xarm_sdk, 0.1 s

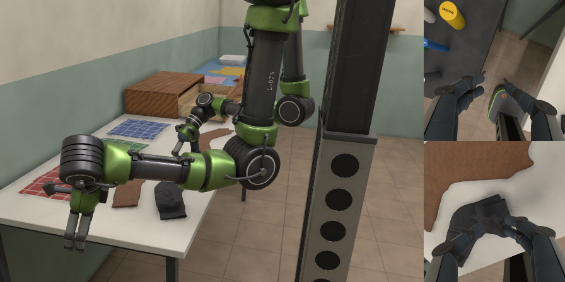R 385 -222 68, 11 16 -98, -55 -81 -19, 35, tips 0 -27 146, 12 26 147, -12 25 147. L 433 373 150, 20 6 -98, 26 -97 0, 34, tips 0 26 145, 12 -25 147, -12 -25 147. Base. Camera 21 938 642, 20 -91 -37, -97 -23 3
right.set_servo_cartesian([385.2, -222.0, 68.2, -168.8, 0.1, -34.0])
right.set_gripper_position(234)
right.move_thumb(0.0, -26.5, 145.7)
right.move_index(11.5, 25.5, 146.6)
right.move_middle(-11.5, 25.0, 146.7)
left.set_servo_cartesian([433.5, 373.2, 150.0, -179.9, -12.1, 15.0])
left.set_gripper_position(228)
left.move_thumb(0.0, 26.0, 145.4)
left.move_index(11.5, -25.1, 146.7)
left.move_middle(-11.5, -24.7, 146.6)
base.move(0.0, 0.0, 0.0)

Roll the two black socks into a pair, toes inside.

right.set_servo_cartesian([391.3, -212.2, 83.8, -172.0, -0.2, -33.9])
right.set_gripper_position(224)
right.move_thumb(0.0, -25.5, 145.7)
right.move_index(11.5, 24.9, 146.6)
right.move_middle(-11.5, 25.4, 146.7)
left.set_servo_cartesian([433.3, 373.2, 150.1, -180.0, -12.2, 15.0])
left.set_gripper_position(229)
left.move_thumb(0.0, 25.9, 145.5)
left.move_index(11.5, -24.9, 146.8)
left.move_middle(-11.5, -24.9, 146.7)
base.move(0.0, -0.1, 0.0)
